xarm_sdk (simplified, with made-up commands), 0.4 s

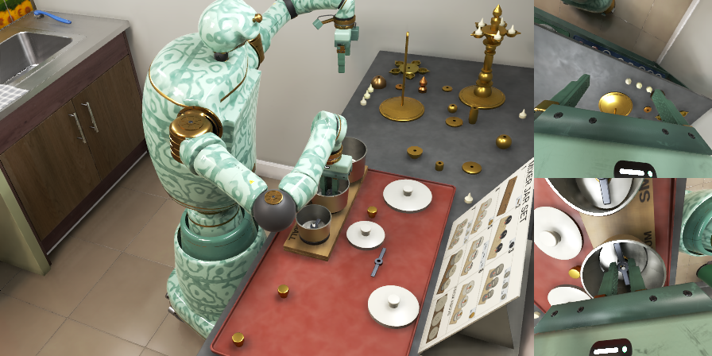R 424 -144 73, 0 -1 -100, -99 14 0, 19. L 385 384 187, 0 0 -100, 0 100 0, 110. Base. Camera 627 -1250 1061, -25 73 -63, 96 25 -9
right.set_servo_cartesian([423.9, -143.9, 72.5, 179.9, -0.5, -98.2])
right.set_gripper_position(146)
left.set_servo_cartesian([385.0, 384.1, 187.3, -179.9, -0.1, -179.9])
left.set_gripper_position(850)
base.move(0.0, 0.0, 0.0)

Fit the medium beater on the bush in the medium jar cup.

right.set_servo_cartesian([424.6, -143.6, 69.4, 179.9, -0.5, -98.2])
right.set_gripper_position(0)
left.set_servo_cartesian([385.0, 383.9, 187.3, -179.9, -0.1, -179.9])
base.move(-0.1, -0.1, 0.0)
